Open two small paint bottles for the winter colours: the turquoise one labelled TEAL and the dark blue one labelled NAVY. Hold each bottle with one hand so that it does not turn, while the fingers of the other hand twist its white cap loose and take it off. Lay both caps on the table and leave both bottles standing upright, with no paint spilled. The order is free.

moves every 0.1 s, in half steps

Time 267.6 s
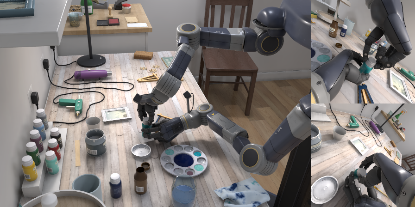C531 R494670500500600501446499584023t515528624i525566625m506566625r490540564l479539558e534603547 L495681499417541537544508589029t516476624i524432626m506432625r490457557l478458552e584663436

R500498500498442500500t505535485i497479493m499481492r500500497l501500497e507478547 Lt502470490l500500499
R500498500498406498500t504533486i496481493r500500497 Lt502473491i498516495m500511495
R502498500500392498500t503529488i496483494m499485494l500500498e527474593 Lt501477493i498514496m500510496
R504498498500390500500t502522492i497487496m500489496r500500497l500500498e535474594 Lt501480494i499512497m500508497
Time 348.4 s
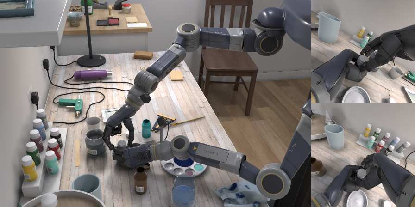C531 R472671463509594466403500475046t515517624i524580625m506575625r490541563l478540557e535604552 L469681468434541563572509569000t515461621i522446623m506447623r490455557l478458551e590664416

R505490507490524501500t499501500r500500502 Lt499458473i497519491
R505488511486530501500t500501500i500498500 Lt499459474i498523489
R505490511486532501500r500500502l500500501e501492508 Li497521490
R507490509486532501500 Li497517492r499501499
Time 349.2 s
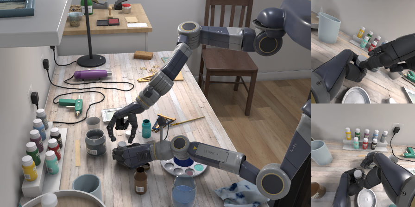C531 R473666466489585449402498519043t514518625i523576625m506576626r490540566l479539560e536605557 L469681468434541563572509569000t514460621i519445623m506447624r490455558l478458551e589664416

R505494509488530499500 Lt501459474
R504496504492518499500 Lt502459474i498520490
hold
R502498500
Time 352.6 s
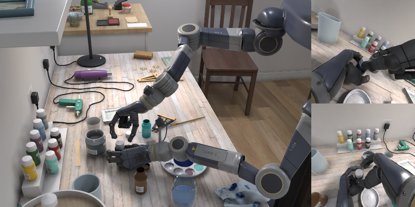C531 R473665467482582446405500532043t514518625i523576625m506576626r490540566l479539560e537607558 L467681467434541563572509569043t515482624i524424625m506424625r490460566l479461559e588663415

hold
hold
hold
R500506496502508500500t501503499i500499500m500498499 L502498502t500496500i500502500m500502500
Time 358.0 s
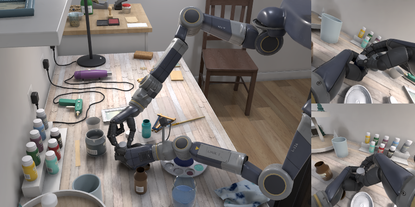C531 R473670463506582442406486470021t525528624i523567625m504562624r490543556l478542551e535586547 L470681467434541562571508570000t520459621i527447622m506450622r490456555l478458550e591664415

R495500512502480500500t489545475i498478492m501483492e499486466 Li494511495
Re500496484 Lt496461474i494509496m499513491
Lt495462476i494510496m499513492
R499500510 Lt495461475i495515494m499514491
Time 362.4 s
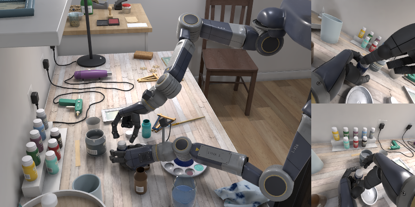C531 R475665466480588458409500542044t515517624i524576626m506576625r490540566l478539560e534593546 L470681466434541563572508569042t515482624i524425625m506425625r490460566l478461559e591664414

Re500570520 Le498498500
Re501556510
hold
hold
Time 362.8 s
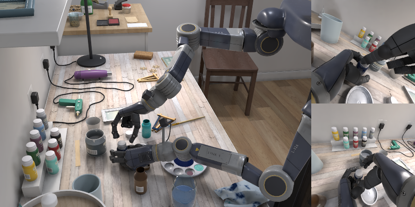C531 R475665466480588457409500542044t515517624i524576626m506576625r490540566l478539560e534603549 L470681466434541563572508569042t515482624i524425625m506425625r490460566l478461559e591665414

hold
R500514496502508500500t500501500i500499500m500499500 L502498502
R497528492504514498500
R497528490502510498500 L500500504
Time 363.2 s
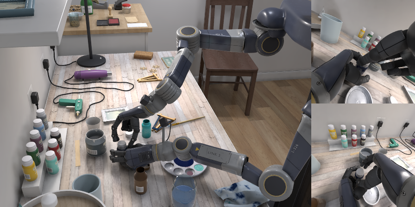C531 R474669465479589460412500548043t515518624i524575626m506576625r490540566l478539560e534605545 L470681467434541563572508569042t515482624i524425625m506425625r490460566l478461559e591665414

R497518492
R500510496
L502498502
hold
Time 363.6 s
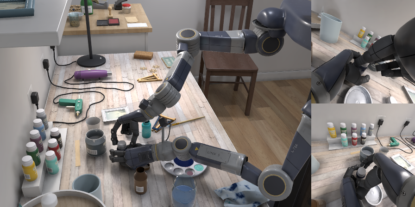C531 R474671464478589460412500548042t515518624i524575626m506575625r490540566l478539560e534607543 L470681467434541563572508569042t515482624i524425625m506425625r490460566l478461559e591664415

Rt500504500i500494500m500496500 Lt500496500i499504500m500504500
Rt500512500i500487500m500488500 Lt500495500m500505500
Ri500487500m500488500 Li500505500m500505500
Rt500511500i500493500m500487500 Lt500496500i500504500m500505500
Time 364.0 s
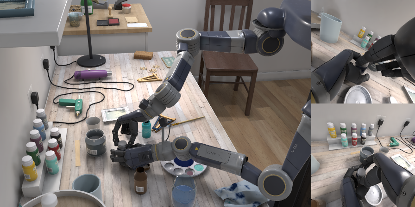C531 R474671464478589460412500548026t515525625i524566627m506566626r490540566l478539560e534607543 L470681467434541563572508569032t515477624i524430625m506430625r490460566l478461559e591664415

Rt500507498i499494498m500497498 Lt500496500i500504500m500505500
Rt502526491i498486495m499489494r500500498l501500498 Lt500496500i500504500m500505500
Rt505542480i497478491m499481489r500500497 Lt500496500i500504500m500505500
Rt506545477i496477490m499479489l501500497 Lt500496500i500504500m500505500
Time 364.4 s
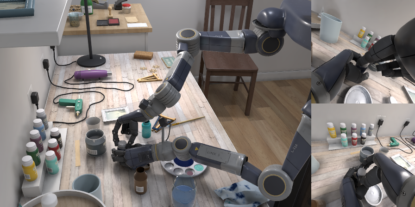C531 R474671464478589460412500548023t515527624i525564626m507566625r490540564l479539558e534607543 L470681467434541563572508569022t515473624i524435625m506436625r490460566l478461559e591664415

R502498500t506545476i495474489m499476488r500500497 Lt500496500i500504500m500505500
Rt507544477m498475488r500500497l500500498 Lt500496500i500504500m500505500
Ri499472489m497476489r500500497l500500498 Lt500496500i500504500m500505500
Rt507546476m497478490r500500497l500500498 Lt499500500i500505500m500506500
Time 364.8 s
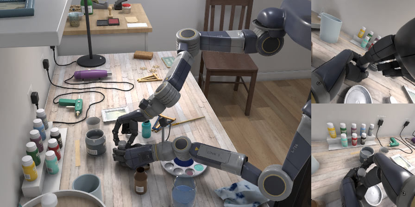C531 R473671464478589460412500548023t515527624i520565626m506565625r490540561l479540555e534607544 L470681467434541563572509569015t516470625i524439625m506441626r490460566l478461559e591664415

Li500505500m500500499
Ri493477490m503477489r500501497l500501498 Lt501490498i499504499m500505498
Lt503471489i498512495m499512493r500500498l501500498
Lt505458479i496519491m498520489r500500497
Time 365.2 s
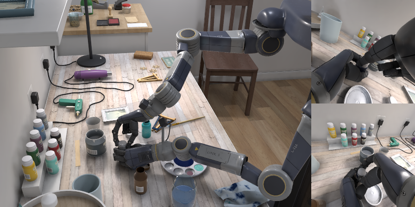C531 R474671464478589460412500548022t514527624i524563626m510566625r490541557l479540553e534607544 L470681467434541563572508569006t516465623i523444624m506444625r490459564l479461558e591664415

Ri495476489m495476488r499501499l500501498 Lt506456475i496520490m498522487r500500497l501499497
Lt505461477r500499497l501499497
Rt512546476r500501499 Lt504464479m497517489r500499498
Li493512495r500499498l500500498
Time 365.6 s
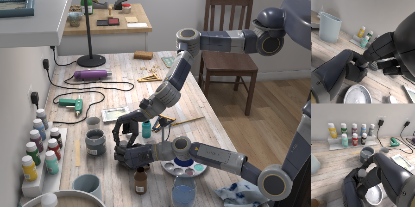C531 R474670464478589460412500548023t511525624i518563625m509564624r490542557l478541551e534607543 L470682468434541563572508569000t516462621i528448622m507447624r490457560l479460555e590664415

Lr500499498l500500498
R502502504500500500500t513552471i501474488m496476488r499501499 Lt506460476i493515493m497519487l500500498
R499500506500486500500t513554468i501472487m496475487 Lt506459474i495520490m497521486l500499498
R497500506500470500500t513555467m496474486 Lr500501499l500499498
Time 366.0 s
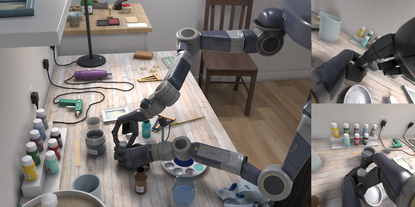C531 R474671464482589458408500540023t515525624i525562625m509564624r490543556l478541551e534607545 L470681468434541563572509569000t516460621i525447622m507448623r490455558l479459553e590664415

R495500506500464500500i494475488m495474486e505496535 L502496498m497521485
R497500506500462500500
R499500506500462500500i496474488m499476488
R500500504500462498500 Lm498520486r500501499l500499499
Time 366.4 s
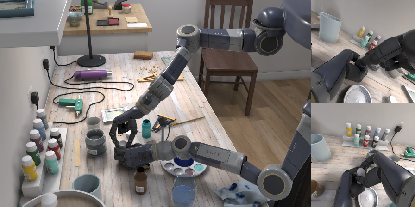C531 R473671464493589456401499513022t521525624i522563625m507562624r489543556l478541551e535606552 L470681468434542563572508569000t518461621i524446622m506449623r490455557l478459551e590664415

R500500502500462498500t504555466i496472487m499478489e506494523
R500500502498464500500
R500500502498476500500
R502500502t500553467m501480491
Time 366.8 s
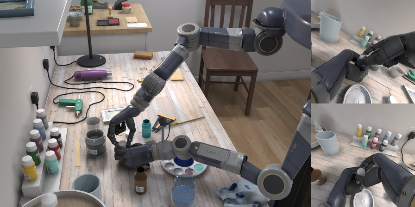C531 R473671464502589455400499492020t523526624i524563626m503561623r489543556l478541551e536606556 L470681468434542563571508569000t520461621i524446622m506450623r490456555l478458551e590664415

hold
Lt501459474r499501500
Rt497553468i494473487m497480490
hold
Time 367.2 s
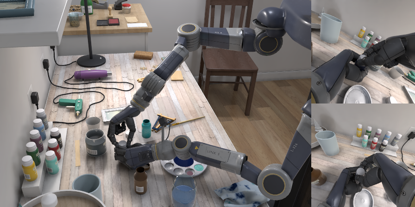C531 R473671464502589455400499492021t523526624i525563626m505561623r489543556l478541551e536606556 L470681468434542562571508570000t520461621i524447622m506450623r490456555l478458550e590664415

R504500500500490498500t496554467
R502502502500474498500
R502500504500464498500
R502500504500460498500 Lt500458474m499517488
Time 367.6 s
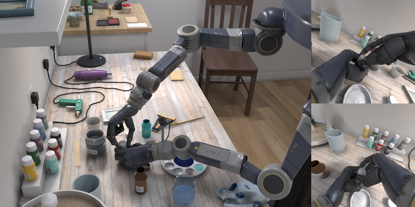C531 R473670464511589457404499474018t522529624i526562625m500561623r489543556l478541551e536607557 L470682468434542562571508570000t520461621i523447622m506451622r489457554l478458550e590664415

R502500502498468498500t498551468m505479490
hold
Rt495550468i493473487
R506500505500496498500 Lt498458473i496519491r500500502
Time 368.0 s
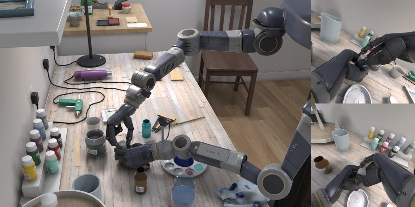C531 R473670463515589457407499465017t523529624i526562625m499561623r489543556l478541551e537611557 L470682468434542562571508570000t520462621i523447622m506451622r489457554l478458550e590664415

Rt494550468m506478489
R504502504
hold
R504502502500490498500
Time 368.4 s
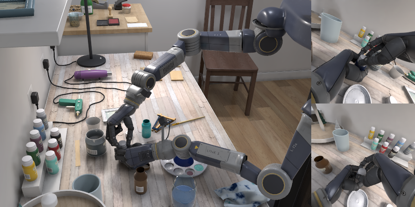C531 R473670463515589457407499464018t523529624i527562625m501562623r489543556l478541551e537611557 L470682468434542562571508570000t519462621i522446622m505451622r490457554l478458550e590664415

R502502502500474498500
R502502502500470498500 Lt497458473
hold
R504502504
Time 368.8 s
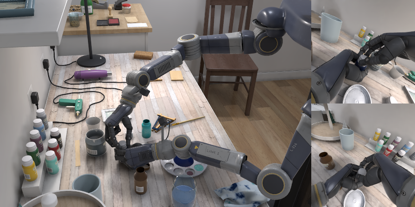C531 R473671463520589460412498452017t524530624i527561625m502562623r489543556l478541551e537616555 L470682468434542562571508570000t519462621i522446622m505451622r490457553l478458550e590664415

hold
R504502504500496496500
R504502504
hold
R504502504500488498500
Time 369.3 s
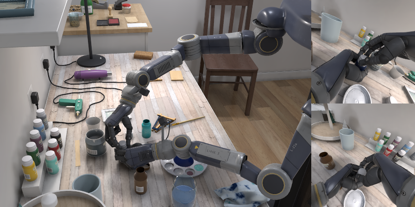C531 R473671463521589460412499452017t524530624i527561625m502562623r489543556l478541551e537616555 L470682468434542562571508570000t519462621i522446622m505451622r490457553l478458550e590664415

R502502504500472498500
R502502504500470498500 Lt496458473m499515489
R502502504500482498500
R504502504t491548469i492473487
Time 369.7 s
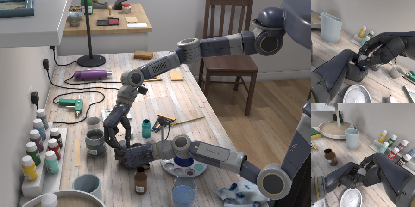C531 R473671463526590464420499440016t526530623i527561625m502561623r489543556l478541551e537619551 L470682468433542562570508571000t519462622i522446622m506451622r490457553l478458550e590664415

R504502504500494496500
hold
hold
Lm499514491
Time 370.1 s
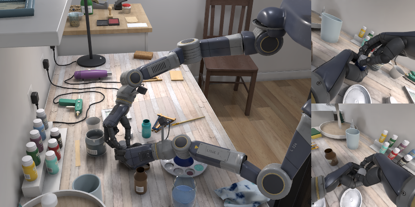C531 R473671463526590464421499439016t525530623i526561625m501561623r489543556l478541551e537619551 L470682468433542562570508571000t519462622i522446622m506452622r490457553l478458550e590664415

R503502506500488498500
R503502508500472498500
R503502506500470498500
R505502507
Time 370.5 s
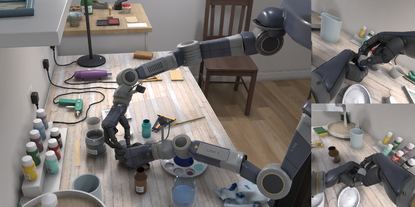C531 R473671464530590467427499431015t526530623i526561625m501561623r489543556l478541551e537620546 L470682468433542562570508571000t519462622i522447622m506452622r489457553l478458550e590664415

R505502507500492496500
hold
hold
hold
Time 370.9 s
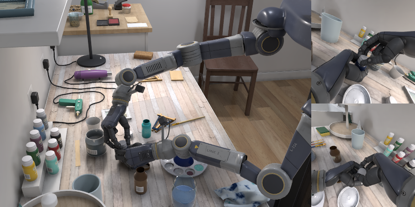C531 R473671464531589468430499429015t526531623i526562625m501561623r489543556l478541551e537620546 L470682468433542562570508571000t519462622i522447622m505453622r489457553l478458550e590664416

R507502511e498494498 L501494494502508504500t496457472m499512491
R509502513500494498500 L503494494502514504500
R507502511500490498500 L501494494502522502500
R507502509502484496500 L501494492502526502500
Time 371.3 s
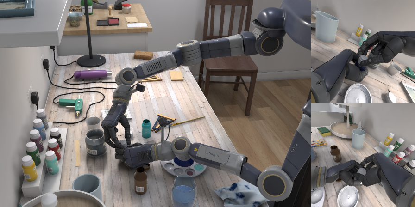C531 R473671464531590468431498427015t528531623i526562625m501560623r489543556l478541551e536619547 L470681469439542567577508564000t519462622i522447622m506453621r489457552l478458550e589663413

L501496490502520504500m499511493
R507502507i493471486m503478489
hold
R507502509500494496500
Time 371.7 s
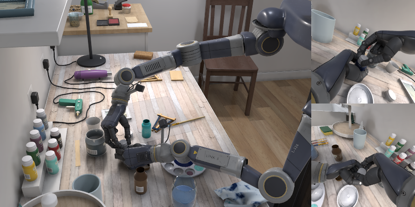C531 R473671464532590469433499425015t528531623i524561625m505562623r489543556l478541551e536619545 L471681469442542570579509560000t519463622i522448622m506453622r489457553l478458550e589662410

Rm501478490
R505502507500498496500t492540479i496479491m500483493 L497496490504502502500
R502500502502510496500t494513496i499492498m501494498 L497496490504488502500
R500500500502522498500t500498500i501501500m501500500 L499496490502478502500
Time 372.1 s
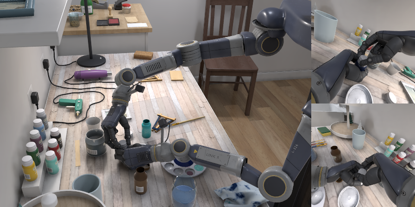C531 R473671463532589468431499428015t528531623i523562625m504562623r489543556l478541551e536619546 L470681468439542568577508564000t519463622i522448622m506453622r489457553l478458550e590663412

R502500502500518498500t500498500i501502500m501501500 L501496492500484502500
R502498504498508498500t501501499i500501500m500499500 L503496494500494502500
R499494506490510495500t501501499i500502500m501500500 L503496494502498502500
R499490506483516492500t498494500i499507500m500505500r500499501l500499501
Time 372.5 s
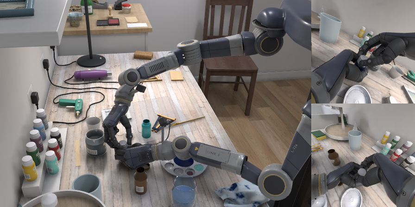C531 R473670463530588462424498435021t528528623i525563625m505565624r489543556l478541551e537620550 L470681468434541563572509569000t518462622i522448622m506452622r489457554l478458551e591665416

R501488510477518490500t492488501i500513500m501513501r500499502l501498503 L502496498500496500500
R503488510475520489500t489489501i499513500m501514500r500498506l501498505 L502494498500494500500
R505492511475520489500t491495501i499507500m501507501r500499504e517528530 L506496501500494500500
R505494511473520489500t494500500i499500500m501498500e519530528 L508498501500492500500
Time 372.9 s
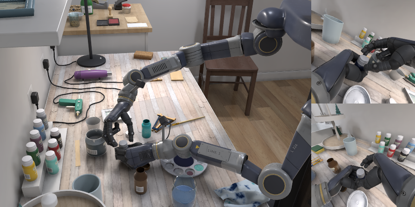C531 R473667465529575441414494450045t518518624i523577625m506578625r490541561l479539556e541626557 L470681467432541560569508572000t519462622i522448622m506452622r489457554l478458551e591665417

R507498513473520489500i500497500r501498503l500500502 L508498499500492500500
R509498515475520489500m500497500 L506498499500492502500
R509500515475520489500r500499503l500500502 L506498501500494502500
R509502513475520489500 L508500501500494500500
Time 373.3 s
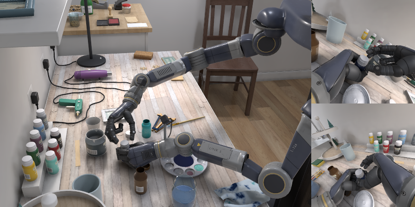C531 R474667467525562425407493463040t516519624i524574625m506574625r490539564l478539557e547634563 L471681467428541557565509576000t519462622i522448622m506452622r489457554l478458551e592666419

R509502513475518489500l500500502 L508500499500492500500
R507502513475518489500r500501501 L508500499500492500500
R505500509485512492500r500501501l501500501
Rr500501501
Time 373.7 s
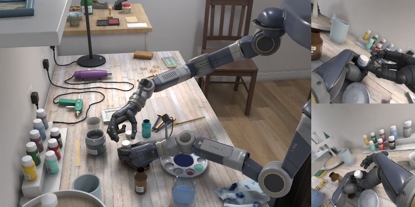C531 R475667469519547414403494476040t516519624i524574625m506574625r490540565l478539559e553642566 L472681467426541553561509579000t519462622i522448622m506452622r489457554l478458551e593667420

Li497517492m499512491
R502500498
hold
Li496515493
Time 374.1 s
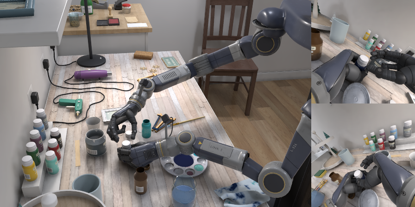C531 R475667469519547414403495476040t516519624i524574625m506574625r490540566l479539559e553642566 L472681467426541553561509579000t518462622i523448622m506451623r489456555l478458551e593667420

R504498498
R504500496 Lt497456472i495512495m499514490
Li494506498
Li495509496
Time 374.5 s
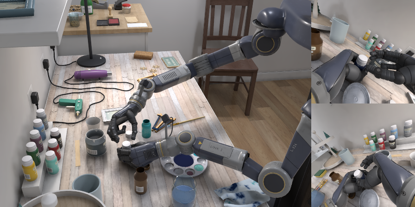C531 R475667468519547414403495476040t516519624i524574625m506574625r490540566l479539559e553642566 L472681467426541553561509579000t519460621i523445623m506450623r489456555l478458551e593667420

Lt497458472i496519490
hold
R505502494500500502500 Li495516493m499515489
R511508487499498506500
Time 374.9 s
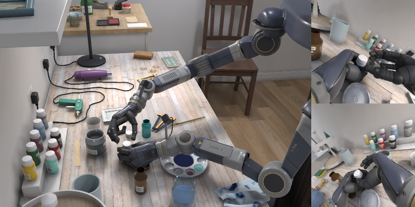C531 R476668468519547414403494476040t516519624i524574625m506574625r490540566l479539559e553642566 L472681467426541553561509579000t519460621i527449621m506450623r489456555l478458551e593667420

R514512479499498508500 Li495512495
R510512477 Li494506498m498516489
R508508481 Li494509496
Lt496460473i495516492m498515490
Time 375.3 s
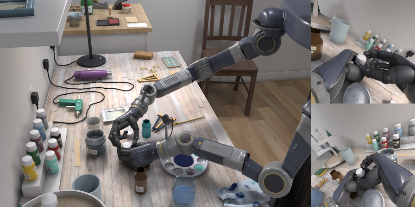C531 R477670464518547414404491475039t516521624i524574625m506574625r490540566l479539559e554645563 L472681466426541553561509579000t520459621i524446623m507451623r489456555l478458551e593667420

Rt499499501 L502498500i495519491m498514491
Rt499502500i500496500m500497500 L502496502500500500500i495514494
Rt500511500i500489500m500490501 Li495506498m498514490
Rt500511500i500489500 Li495510496m498515489
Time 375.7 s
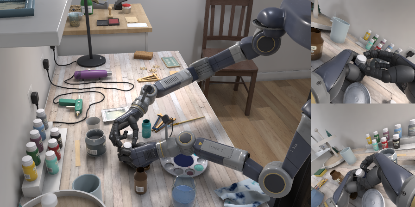C531 R477670464518547414404491475027t515526624i524568625m507569625r490540566l479539559e554645563 L472681466426541553561508579000t520459621i525448622m506450623r489456555l478458551e593667420

Rt500510500i500488500m500488500
Rt500507498i499495498m499498498 Lt495461474i495515493
Rt503528488i497485494m499488493r500500498l500500498
Rt506546474i496476489m498479488r500500497
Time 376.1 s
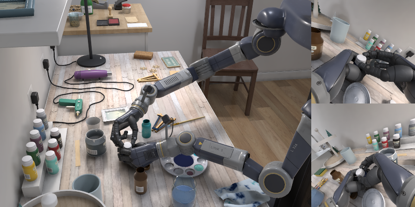C531 R477670464518547414404491475021t515529624i524566625m506566625r490540565l479539558e554645563 L472681466426541553561508579000t520459621i525448622m506451622r489457554l478458550e593667420

Rt508549470i496472488m499476488l501500497 Li495512495
Rt508548471i495471487m499473486r500500497
Rm502471484r500500497l501501498
R502506498i496472487l500500498 Li496516492m498514490
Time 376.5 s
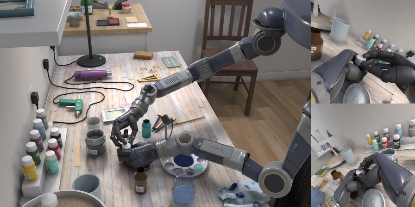C531 R477669464518547413404490475010t514536622i526556623m505567626r490540562l479539556e554645563 L472681466426541553561508579000t520458621i524446623m506451622r489457554l478458550e593667420

Rt508540476i494484493m499469483r500500497l500500498 Li496518491
Rt506521487m498481490l500500498 Li497519490
Ri497490496m499481491r500501497l500501498 Li499521489
Li498519490
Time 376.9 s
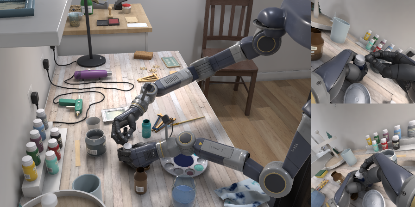C531 R477668464517546413403490476000t513553616i522548620m506558622r490540559l479540553e554645564 L472681466426540553561508579000t520458621i522448622m507451622r489456555l478458550e593667420

R504506496t506516490i499493497m499484493r500501500e494492501 Li497517492m498514491
R504496502t506497502i502505502m500498500r500500502l501499502e493484509 L500498504
R504482502510502499500t504475508i503520505m500512503r500499506l500499504
R504472500520506500500t502468508i502525505m499515502l500499503 Lm498516489
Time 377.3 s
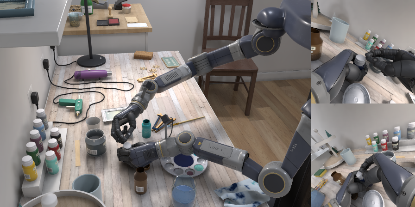C531 R477666465517549415403492476000t513551617i522552622m507560623r490540560l479539555e552640566 L472681466426541553561509579000t520458621i522448622m506450623r489456555l478458550e593667420

R504474504528508501500t502469507i503521504m500514502 L500498502500504500500
R501480506532508501500t501486502i501509501r500500502l500500502 L494496499500512500500
R499486508532510499500r500500502e452360495 L488498497500518500500
R497492510532510499500e460360476 L488500499500518500500t496462475i497516492m498514490
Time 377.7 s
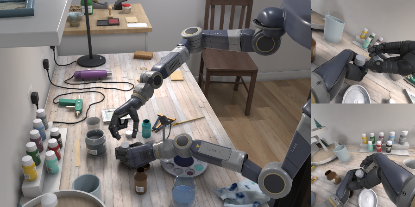C531 R476663466512567427402496481037t515521624i524573626m507573625r491540565l478539558e543614570 L470681467430541559567509573000t520458621i522448622m507451623r489456555l478458550e592666418

R497496510532510499500r500501502l500500502 L494502499500512500500t496481491i499508497m499507496r500500501
R499498510530510499500 L498500500500506500500t500501500i499500500m500501500r500500501
R500500504530514499500 Lt500501500i499498500m500499500r500500501
R500496496528518499500e488438441 Lt499502500i500497500m500497500r500500501
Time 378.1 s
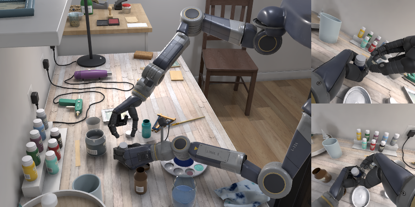C531 R475664469506584446400501490038t515520624i523573626m507573625r491541566l478539559e538591561 L469681467434541563572508569000t522462621i523446622m507448624r489456555l478458550e591664417

R501494488526520497500 Lt499502499i500496500m500497499
R501496486526522497500 Lt497510501i500488502m501485500r500501502l501501502
R501496486526522497500 Lt495521503i500480503m501475501r501502506l500501503
R503496488526520497500 Lt495518503m499475501r501504505l501502506
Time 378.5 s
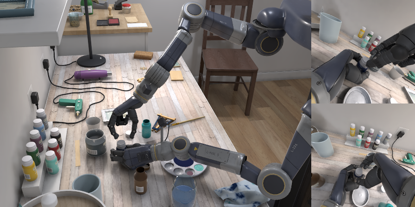C531 R475663467501593463400503507038t515521624i523573626m507573625r491541566l478539559e536583549 L469681467434541563571508569031t518476623i523430625m508429624r490458559l478459553e591665416

R503496488528520497500e497484429 L504498500i501492501m499489501r500501505l500501504
R501496488528522497500 Lt498503500i501498500m499500500r500500504l500500503
R501496486526522497500 Lt499500500m499504501r500500504l500500502
R501496486526520497500 Lr500501503
